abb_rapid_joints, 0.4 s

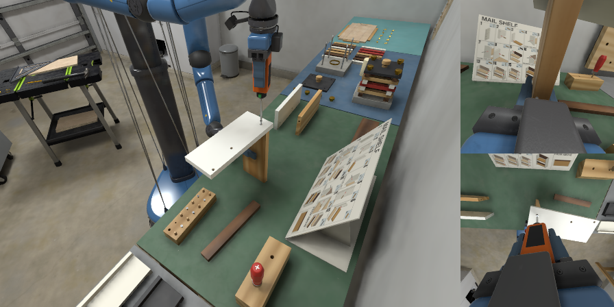R joints -48 71 33 0 -104 -1, 528 283 1239, 0 1 -100, 75 -66 0, 46. L joints -9 -8 65 -130 -47 139, 508 276 934, 90 44 3, 44 -90 -1, 22. Torso joints 832. Base. Camera 1080 3 1557, -68 21 -70, 35 93 -7
T_ROB_R: MoveAbsJ [-47.8,71.4,33.4,0.3,-104.4,-0.7], vmax, fine, tool0;
T_ROB_R: g_MoveTo 46.1;
T_ROB_L: MoveAbsJ [-8.8,-8.1,65.1,-129.6,-47.4,138.9], vmax, fine, tool0;
T_ROB_L: g_MoveTo 22.2;
Set_torso [831.6];
Set_base [0.0,0.0,0.0];

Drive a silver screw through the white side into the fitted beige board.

T_ROB_R: MoveAbsJ [-47.7,70.8,30.7,0.5,-101.2,-0.1], vmax, fine, tool0;
T_ROB_R: g_MoveTo 36.7;
T_ROB_L: MoveAbsJ [-8.9,-8.2,65.9,-128.2,-46.8,137.7], vmax, fine, tool0;
T_ROB_L: g_MoveTo 0.5;
Set_torso [830.5];
Set_base [0.1,0.0,0.0];
